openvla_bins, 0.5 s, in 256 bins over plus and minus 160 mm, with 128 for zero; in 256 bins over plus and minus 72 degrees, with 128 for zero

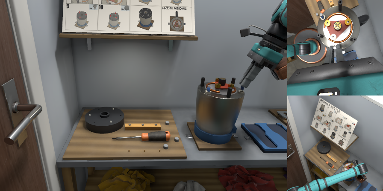R 324 -42 663, -40 82 42, 14 -39 91, 9. Base. Camera 451, 3 -91 -41

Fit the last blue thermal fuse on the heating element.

127 135 131 128 129 127 15 128 128 128
